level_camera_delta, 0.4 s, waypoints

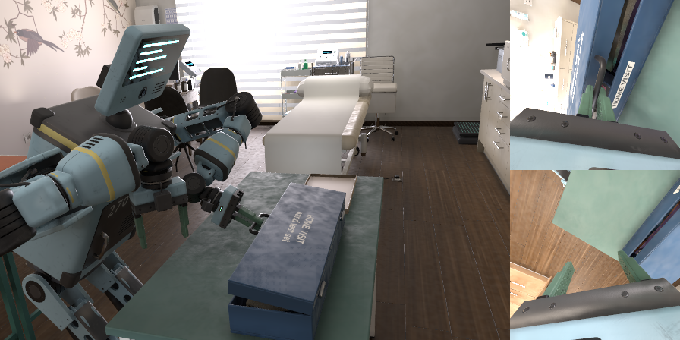R -225 425 853, 0 100 0, 89 0 46, 81. L -27 528 1105, 85 46 -28, -44 89 13, 10. Base. Camera 654, -2 32 95, 100 7 0

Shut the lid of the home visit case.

R500500501500500500500 L501507502502499500497
